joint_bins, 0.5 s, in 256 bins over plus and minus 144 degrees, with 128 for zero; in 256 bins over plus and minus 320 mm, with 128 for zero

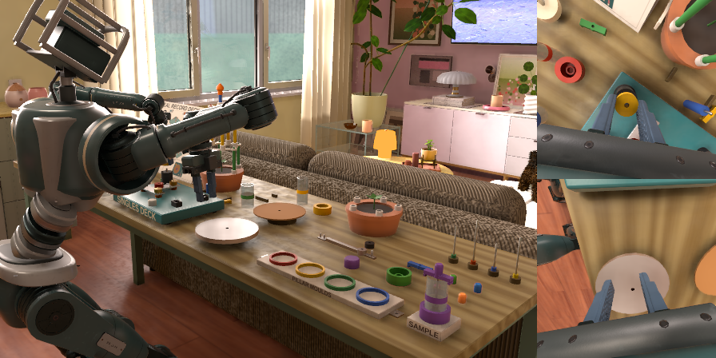R joints 112 32 -108 123 -79 83 -12, 352 -116 113, 3 -13 -99, 99 15 1, 40. L joints 112 58 -111 110 -94 79 72, 479 285 124, 24 9 -97, 35 -94 0, 31. Torso joints 277. Base. Camera -532 -1308 562, 66 70 -26, 73 -69 0

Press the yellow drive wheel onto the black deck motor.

131 149 125 135 127 127 141 92 128 128 128 128 128 128 128 50 128 128 128 128
